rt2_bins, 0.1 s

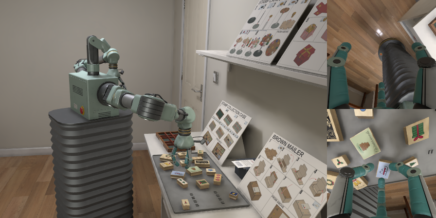R 257 -495 897, 0 -1 -100, -92 -38 1, 40, tips 0 -28 146, 25 14 147, -24 14 147. L 303 330 1114, 0 0 -100, 76 -65 0, 142, tips 0 82 147, 71 -41 147, -71 -41 147. Base. Camera -599 -1502 1507, 57 78 -25, 81 -58 2

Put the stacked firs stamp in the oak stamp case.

0 118 116 125 127 127 130 183 128 128 128 128 128 128 128 128 128 128 128 128 128 128 128 0 128 128 128 128 128 128 128 128 128 128 128 128
